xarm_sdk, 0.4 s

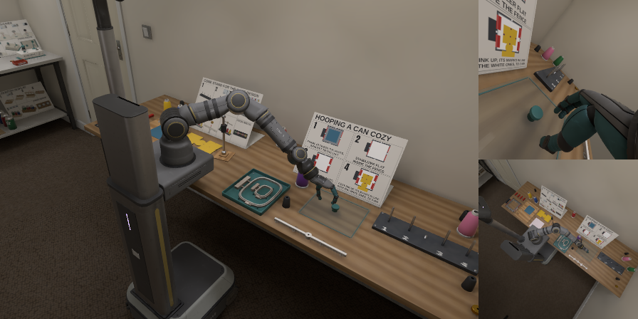R 335 -560 849, 3 -22 -97, 3 -97 22, 44, tips 13 10 105, 17 66 106, 3 66 105. Base. Camera -695 -904 1706, 66 51 -55, 62 -79 2
arm.set_servo_cartesian([334.9, -560.4, 849.4, 167.0, -1.4, 2.3])
arm.set_gripper_position(462)
arm.move_thumb(12.5, 9.9, 104.6)
arm.move_index(17.2, 66.5, 105.7)
arm.move_middle(3.4, 66.3, 105.4)
base.move(0.0, 0.0, 0.0)

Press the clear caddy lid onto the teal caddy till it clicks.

arm.set_servo_cartesian([365.3, -592.8, 838.2, 175.6, 0.1, -0.1])
arm.set_gripper_position(396)
arm.move_thumb(13.0, 12.9, 104.2)
arm.move_index(18.2, 65.9, 105.2)
arm.move_middle(3.4, 65.7, 104.9)
base.move(-0.1, -0.1, 0.0)
